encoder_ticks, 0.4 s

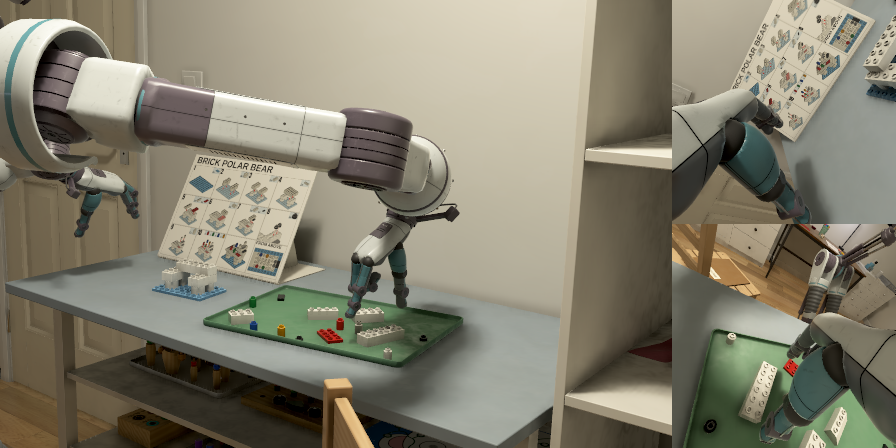R joints 85 78 -73 87 109 -102 -138, 513 -590 75, 0 1 -100, -83 55 0, 73, tips 21 -6 154, 21 120 156, 9 54 93. L joints 77 52 -67 129 13 -74 40, 679 148 142, 40 26 -88, -84 48 -24, 119, tips 22 14 152, 30 -130 154, 6 -130 154. Torso joints 429. Camera -1048 -1081 567, 92 34 -20, 35 -94 3
3018,2930,1220,3039,3289,883,479,73,21,-6,154,21,120,156,9,54,93,2922,2639,1290,3521,2194,1208,2500,119,22,14,152,30,-130,154,6,-130,154,429

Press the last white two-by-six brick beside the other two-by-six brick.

3035,2923,1184,3032,3273,888,455,73,21,-6,154,21,122,155,9,55,92,2923,2640,1290,3521,2194,1208,2500,119,22,14,152,30,-130,154,6,-130,154,429
